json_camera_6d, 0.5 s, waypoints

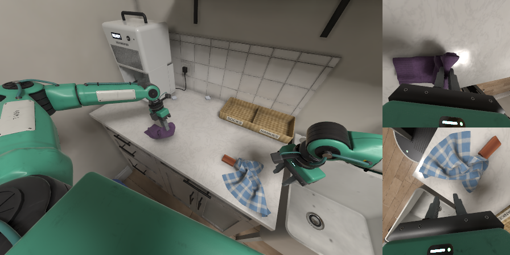R 320 174 461, 0 69 73, -27 -70 66, 35. L -136 2 705, 23 78 58, 71 28 -65, 11. Base. Head 22 46. Camera 577, 0 -69 -72
{"right": {"position": [0.320, 0.174, 0.461], "rotation": [-0.964, 0.193, -0.185, -0.267, -0.701, 0.661], "gripper": 0.035}, "left": {"position": [-0.136, 0.002, 0.705], "rotation": [0.669, -0.559, 0.491, 0.709, 0.279, -0.648], "gripper": 0.011}, "base": [0.000, 0.000, 0.000], "head": [0.384, 0.803]}

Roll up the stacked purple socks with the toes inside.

{"right": {"position": [0.320, 0.174, 0.461], "rotation": [-0.964, 0.193, -0.185, -0.267, -0.701, 0.661], "gripper": 0.035}, "left": {"position": [-0.188, -0.008, 0.736], "rotation": [0.394, -0.675, 0.624, 0.674, -0.249, -0.696], "gripper": 0.006}, "base": [0.000, 0.000, 0.000], "head": [0.382, 0.803]}
